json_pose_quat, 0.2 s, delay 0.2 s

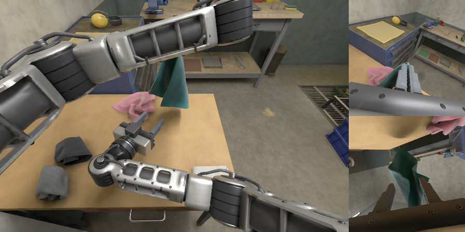R 449 72 954, 88 -45 -15, 45 89 0, 55. L 568 -13 1175, 83 37 -41, 41 -91 0, 3. Base. Head 0 49. Camera 118 0 1347, 66 0 -75, 0 -100 0
{"right": {"position": [0.449, 0.072, 0.954], "rotation": [0.636, 0.177, 0.736, -0.151], "gripper": 0.055}, "left": {"position": [0.568, -0.013, 1.175], "rotation": [0.114, -0.820, -0.177, -0.532], "gripper": 0.003}, "base": [0.000, 0.000, 0.000], "head": [-0.001, 0.851]}

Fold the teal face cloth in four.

{"left": {"gripper": 0.005}, "head": [-0.003, 0.853]}
